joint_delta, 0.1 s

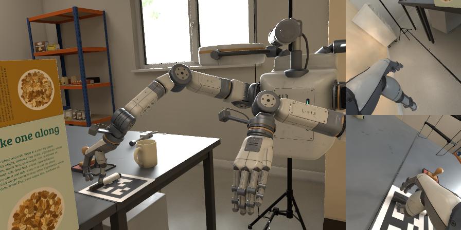R joints -60 140 10 58 103 -52 106, 525 -529 781, 18 0 -98, -2 -100 0, 36, tips 15 21 124, 24 72 125, 7 73 125, -10 40 66, -21 39 60. L joints 77 13 -68 87 42 -93 63, 531 -16 821, 0 0 -100, -100 0 0, 96, tips 15 12 123, 21 -106 124, 4 -106 125, -13 -107 122, -28 -104 102. Torso joints 392. Camera 1153 202 1136, -82 -54 -17, -54 84 -7

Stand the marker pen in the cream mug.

R489499500501496509509501t500500500i500499500m500500500r500500500l500500499
